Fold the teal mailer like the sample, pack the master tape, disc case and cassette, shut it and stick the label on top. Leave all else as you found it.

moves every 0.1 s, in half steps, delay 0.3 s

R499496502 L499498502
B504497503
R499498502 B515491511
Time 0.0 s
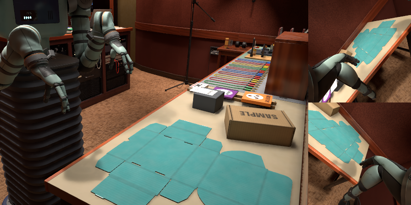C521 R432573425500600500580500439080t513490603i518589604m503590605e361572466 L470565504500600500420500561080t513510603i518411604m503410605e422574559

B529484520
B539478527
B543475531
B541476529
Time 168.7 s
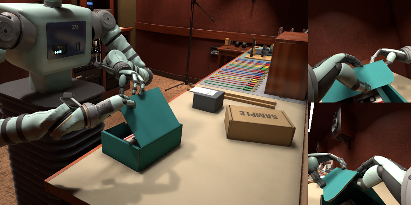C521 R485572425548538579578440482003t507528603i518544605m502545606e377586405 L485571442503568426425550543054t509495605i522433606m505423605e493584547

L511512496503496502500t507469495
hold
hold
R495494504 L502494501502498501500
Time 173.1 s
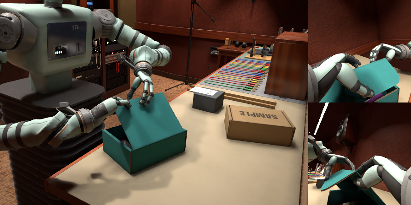C521 R483574425554536576569430484005t509528603i518544605m507547607e375591412 L490574441465577446438524575071t510506603i518423605m504423605e514557552

Lt505479499m499502501
Rt508527487m498485492 Lt506479499m498503501
Lt507479499
Lt507483500i500496500m498501500
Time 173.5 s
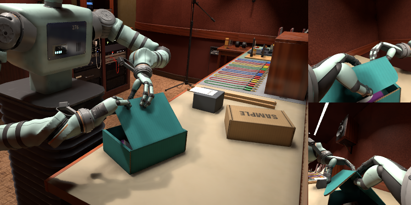C521 R483574425554535576569430483005t508528603i518545605m506547607e375591412 L491575440466577445438526574068t509502604i518423605m505420605e513559552

L503492500498500499500t508489503i500490500m498494501
L500492503494502498500t508490503m498492501
L491498511492504494500t504498502m500494500
L484498518489504491500t501503501
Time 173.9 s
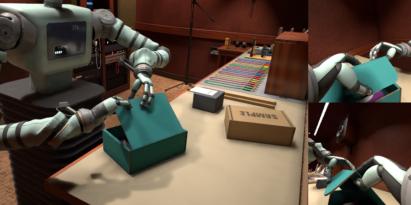C521 R482574426553536577569430484004t510528603i518544605m504545606e375591412 L491575440466576445439527574064t514495605i518418606m503419606e513559552

Rt505522491i498486493m500490495 L483492519484502488500t499507499
Rt505520493i498488494 L484486521481502485500t498509499
Rt505520492 L487480517486502489500t497509498
Rt505522491i499487493 L490478513t496508498e502494507
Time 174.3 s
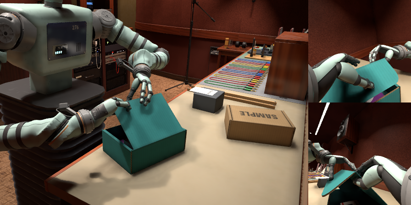C521 R482575426553536577569430485004t510527603i518543605m504545606e375591412 L489574443470574439443537573071t518497607i518413605m503413606e511563556

Rt506525489i502485492m501489494 L495486506t497506498
Rt507528488i499483492m501488494 L498494503t498504499
Rt504526489i497486493m502491495
Rt504523491i498488495m503491496
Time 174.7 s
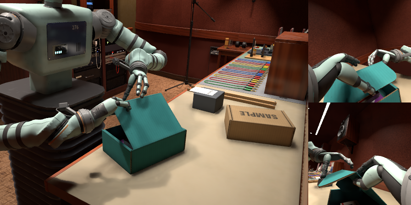C521 R482575426553536577569430485004t511526603i520542604m502544606e375591412 L487571445473571435445544571080t514506605i518413605m503413606e510564559

Rt505527488i499485492m503490494 L496498502t499495500i500502500m500502499
Rt504525489i500485493m502490495 L483496509502496501500t499493500i500504500m500504499
Rt504527488i500484492 L471494518505490504500i500503500m500505500
Rt505529486i500483491m502489494 L477480517507488508500i500500499m500505500
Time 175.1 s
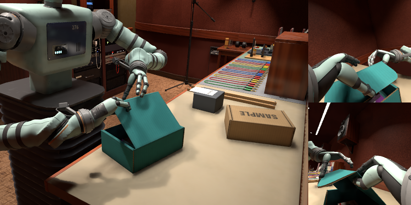C521 R482574426553536577570430485004t510527604i517543605m502544606e375591412 L487571445473571435445544571080t513508604i518413605m503413606e510564559

L487468513510490510500t500499500
Rt504526488i500485492m500490495 L502466501513494510500i500497498
Rt503522491i500488494m499492496 L514470485511498509500t500498500i500493498
Rt503525489i499486493m499491495 L525486474509500507500t500500501i500497498
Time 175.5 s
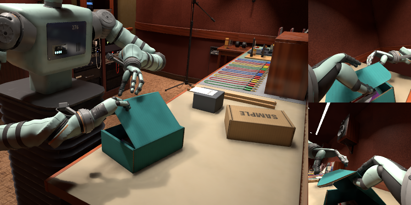C521 R482575426553536577570430485004t510527603i517543605m505544606e375591412 L482567448474573437438537569069t513501604i518421607m503419605e509566557

Rt503524490i500487494m499491496 L530502468508500506500i500498498
Rt504525489i501485493m501491495 L522504479t500501500i500499498
Rt503524490i498487494 Li500497498
Rt502525489i497487493 Li500498498
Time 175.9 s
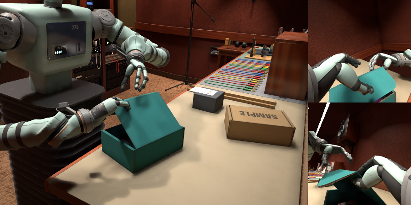C521 R482574426553536577570430485004t510527603i517543605m503544606e375591412 L486564444471576442435529570069t513501605i518420607m503420605e512561552

Rt503528487i498484492m500490495 L498496503i500501500
Rt504529486i499483491 Li500502500
Rt503523491i500487494m499492496
Rt502522491i500488494 L497498500
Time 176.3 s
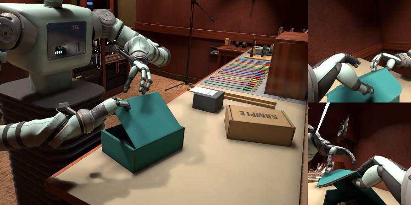C521 R482575426553536577570430485004t510527603i516543605m505544606e375591412 L488565442470576443435528571070t513501604i518418605m503420605e513559550

Rt503525489i498486493m500491496
Rt503528487m501490495
Rt503530485i495485492
Rt502527488i497486493m501491495
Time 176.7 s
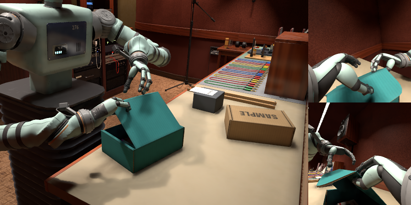C521 R482575426553536577570430485003t511527604i521542605m503543606e375591412 L488565442470576442435528571069t513501604i518420605m503420605e513560550

Rt501521492i498489495m501493496
L494506501504496505500t500495500i500505500m500506500
L486522499510488510500
Rt502524490i498487494m501492496 L481530495510486510500t500495500i500505500m500505500
Rt503527487i498485492m501491495 L481526493t500495500i500505500m500505500
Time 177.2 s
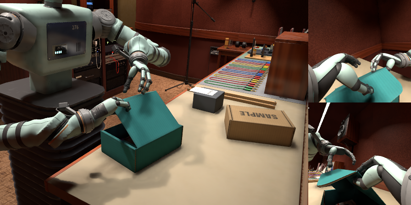C521 R482575426553536577570430485004t511527603i518543605m503544606e375591412 L488565442470576442435528571069t513501604i518420605m503420605e513560550

Rt502525489i497486493m501491496 L484518495495498494500t500495500i500505500m500505500
Rt502526488i496485493 L490514500483500482500i500502500m500501500
Rt503529486i497484492m501490495 L495512504478500476500t500486500i500508500m500504500e476536524
Rt502527487i497485492m501491495 L499512504475500473500t501477497i500515499m500508499e476534527
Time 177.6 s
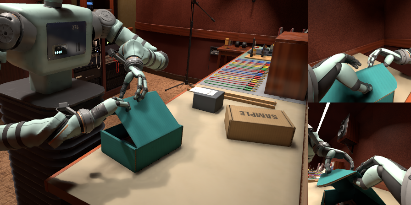C521 R482575426553537577570430485003t511527603i519543605m503544606e375591412 L485571440470577444428521567055t513495604i517428605m503427605e509566546

Rt502528487 L502512501477500477500t501477496i500515498m500509499
Rt503529485i497484491m500490495 L506512495487500485500t499508500i500494500m500499500
Rm500491495 L509512492495500494500t498517501i500490500
Rt503527488i498487494 L512512491500500500500t497520501i500489500m500495501
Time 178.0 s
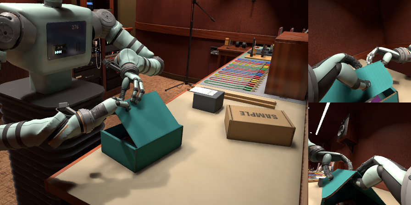C521 R482575426553537577570430485003t510527604i519542605m504544606e375591412 L484574440483571432434543562033t514480604i518437605m503432605e504573551

Rt503522491i498490495m501493496 L509506492t497513500i500497500
Rt503526488i498487493 L505502496502500501500t497507499i500501500m501500500
Rt504528487i499484492m500491496 Lt497503500m500501500
Rt503522491i499489495m501493497 Lt497499500
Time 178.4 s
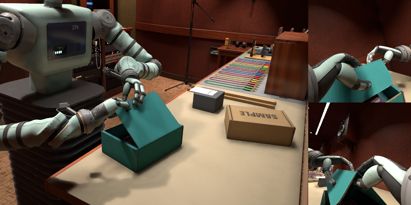C521 R482575426553536577570430485003t509527603i518543605m505544606e375591412 L487577438486570430436548560053t514494604i518428605m503430605e503574551

Rt503524489i498488494m501492496 L499496502t497497500
Rt504527488i499485493 Lt497495500
Rt503525489i500486493 Lt498496500i500503500m500501500
Rt504528487i499484492m499491495 L499498502497500498500t500492501i500505500m500503500
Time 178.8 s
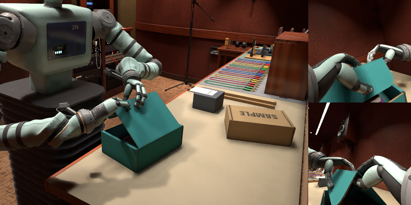C521 R482575426553536577570430485003t509527603i517543605m504544606e375591412 L487577438485570430435547560056t513499604i518430605m503430605e503574551

Rt504529486i499483491m499490495 L499500502493498492500t500491501i500505500
Rt504527487i499485492m500491495 L499500502490498490500t500491500i500504500m500503499
Rt504528487 L499500502492498491500m500504499
Rt504529486i498484492m501490495 L499500502493500492500i500503500
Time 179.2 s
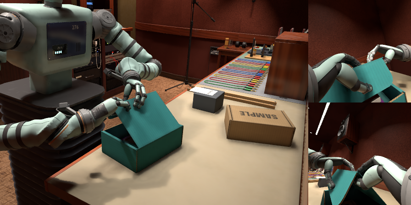C521 R482575426553536577570430485003t509527603i518543605m503544606e375591412 L487577438487569428436550559050t513495605i518434605m503431605e502575551

Lt499494500i500504500m500505500
Lt499493500i500505500
Rt504524490i499488494m502492496 Lm500505500
Rt503521491i500490495m502493496 Li500504499m500504499
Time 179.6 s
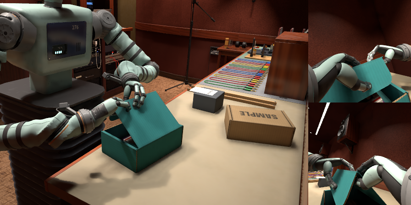C521 R482575426553536577570430485003t509527603i517543605m502544606e375591412 L487577438491566425439556556045t513492605i518436605m503433605e500577552

hold
Rt503523490i498489495m501493497
Rt503526488i497487494m501492496
R498496503t501514495i498494497m500496498 Lt499497500i500501500m500502500
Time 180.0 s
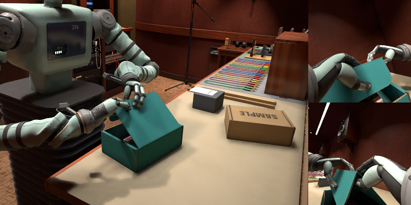C521 R482575426553536577570430485004t509527603i519542605m503544606e375591412 L487577438491566425439556556043t513491605i518437605m503434605e500577552

R496498505497500498500t499500500i499500500m499500500 L498502503497498498500t499498500
R494502508495500494500t500499500i500501500m500501500 L496506505495498496500t499499500i499500500
R491504508493500492500t500499500i501502500m500502500 L494508505495498494500m500502500
R492506507492500491500t501499500i501502500m500503500 L494510505493500492500t499499500
R492506504492500491500t501499500i500503500m500503500 L495510506492500494500t499498500i500501500
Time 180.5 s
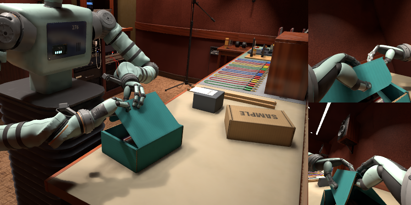C521 R482575427554537576568428486006t509525604i519544605m503544606e375592413 L487578438493565424439557555044t513492605i518436605m503434605e499579553

R490504500493500492500t502494500i500512500m500512500 L496510505492500494500t499497500i501502500m500503500
R484502495493500492500t503488500i500517500m500512499 L495508504495500494500t499496500m500504499
R477496484494500495500t504488499i499514500m500513499 L495508504495500494500
R469488471t504492500 L495508504495500494500m500503500
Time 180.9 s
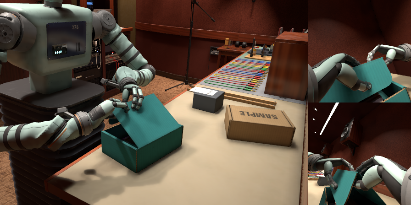C521 R480577427556537574563423491016t509520604i519549605m503550606e374593417 L486580439496561421442563552045t513492605i517436605m503433606e495582555

R464482462t503496500m501504500 L495508504495500494500t499497500m500502500
R457478454t500502500i499500500 L495508504494500495500i500501500e489508507
R457478454t499506500 L495508504494500495500t499498500i499500500
R459480458t499507500 L495508504495500494500
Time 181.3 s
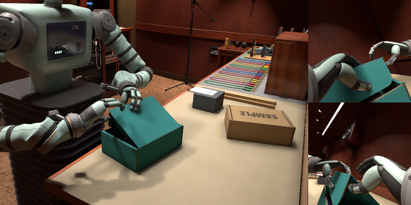C521 R475576422557538573562422493040t514509604i519562605m503562605e371592416 L485582439499559419445567550044t513492605i518437605m503434606e493584557

R466482466 L496508505495500494500t500499500
R476486476 L496508505493500492500t500498500i500501500
R487492487 L498506503t500496500i501502500m500503499
R495496496 L498502503497500498500t499493500i500503500m500504499
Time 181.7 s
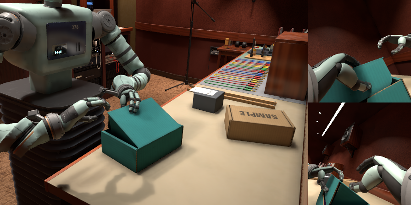C521 R465572412557538573562422493035t513514604i518562605m504562605e363588411 L484585440501555416449572547045t513493605i517436605m503434606e489587559

hold
hold
Lt500496499m500503499
Lt500497500i500501500
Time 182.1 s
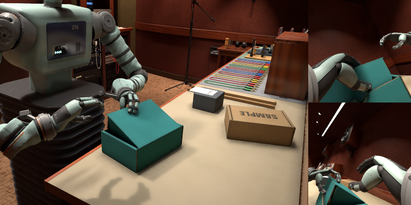C521 R463571410557538573562422493034t513515604i518562605m504562605e362587410 L484586440503553415451575545044t513492605i517437605m503434606e487589560

R500496503 Lt499498500m500502500
Lt499499500i501500500
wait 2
L500498500t500499500
L499500502502502504500
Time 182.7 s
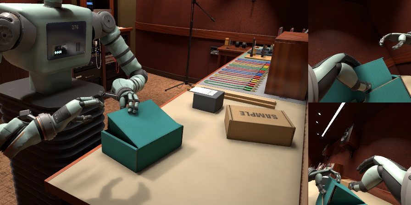C521 R463571410557538573562422493034t513515604i518562605m504562605e362587410 L484586440503553415451575545045t513492605i518436606m503434606e487588560

L498502506507504511500i499500500
L497502508512504517500
L495502506518502522500
L494504508525500527500t500497500i500496500m500499499
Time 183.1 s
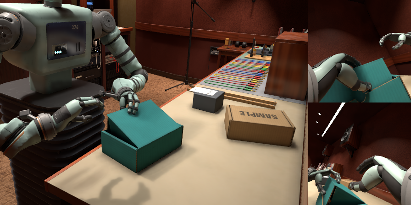C521 R463571410557538573562422493034t513515604i518562605m504562605e362587410 L484586441500555416448571547046t513493605i518436606m503433606e489587560

L493504509526500528500t500497500e539466485
L494506508526500528500
L495506506526500528500
L496508505526502528500m500503500
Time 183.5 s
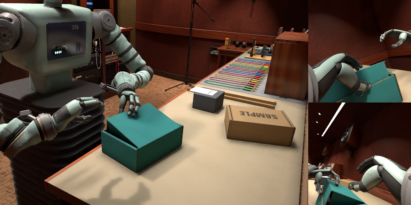C521 R464571410557538573562422493034t513515604i518562605m504562605e362587410 L482588442487567427437552558046t513490605i517433606m503431605e496582558

L496508505526502528500
L498506503525500527500m501504500
L499504502523500526500e527468478
L499502502518500519500m500503499
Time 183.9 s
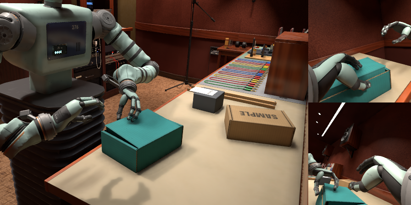C521 R464571410557538573562422493034t513515604i518562605m504562605e362587410 L481590443472575441429525566045t513489605i517432606m503430605e502576554

Lm499503499
hold
hold
R505496504492496504500t499498500i500503500m500503500 L505462506
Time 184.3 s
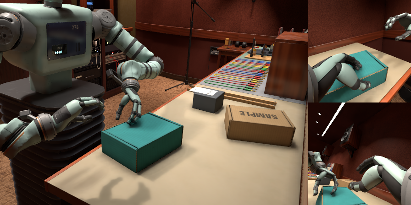C521 R464571410557538573562422493034t513515604i518562605m504562605e362587410 L481591443462578450427507568044t513489605i517432606m504433605e506571551

R513498503484492508500 L516430515501498496500m500500501
R520498503475488513500 L545438543499492484500m500498501
R525498504464484517500 L577460570497488475500e521458577
R531496506456480521500 L595472586498486470500e515454598
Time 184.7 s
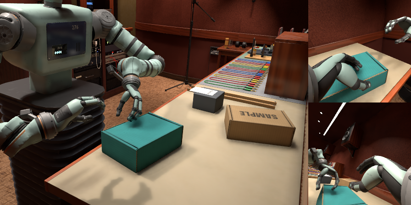C521 R464571410555542572563423497036t513515604i518563605m504564605e363586409 L482586444462578450427507568043t513489605i517432606m503434604e507569551

R535496507452480523500 L598478589499486469500e503456601
R536498505450480525500 L597480587498486466500e494458599
R536498505450478525500 L596480589498484466500e485456597
R535500504450478525500 L589484594499484469500
